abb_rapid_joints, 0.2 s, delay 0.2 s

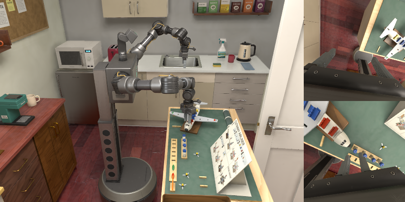R joints 107 33 -115 105 -71 9 -59, 519 -257 182, 0 1 -100, 64 -77 0, 27. L joints 139 35 -133 96 -76 37 140, 524 354 384, 0 0 -100, 0 -100 0, 110. Torso joints 809. Base. Camera 377 -1685 1080, -6 88 -46, 100 6 -2
T_ROB_R: MoveAbsJ [106.5,33.5,-115.2,105.0,-70.7,9.0,-59.4], vmax, fine, tool0;
T_ROB_R: g_MoveTo 26.7;
T_ROB_L: MoveAbsJ [138.6,35.2,-133.4,95.7,-75.5,36.6,140.2], vmax, fine, tool0;
T_ROB_L: g_MoveTo 110.0;
Set_torso [809.5];
Set_base [0.0,0.0,0.0];

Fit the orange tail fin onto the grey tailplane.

T_ROB_R: MoveAbsJ [113.4,49.8,-121.0,109.0,-72.9,9.8,-37.7], vmax, fine, tool0;
T_ROB_L: MoveAbsJ [138.5,35.1,-133.3,95.8,-75.5,36.6,140.4], vmax, fine, tool0;
